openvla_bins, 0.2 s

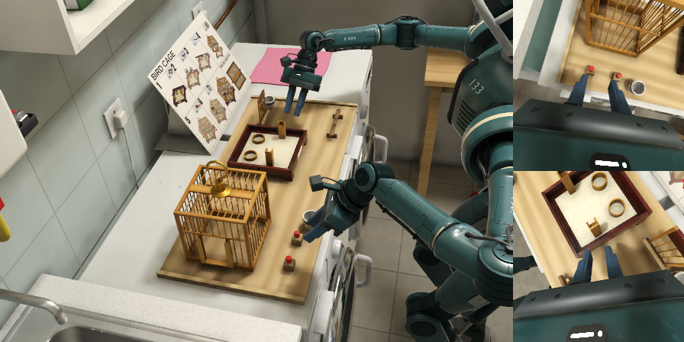R 107 -179 1585, -26 95 20, -80 -33 50, 24. L 121 128 1171, -52 55 66, 26 -64 73, 38. Base. Camera 1852, -9 -75 -65

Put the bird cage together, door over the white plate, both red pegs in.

128 128 128 128 128 128 55 131 131 137 129 131 127 88 128 128 128
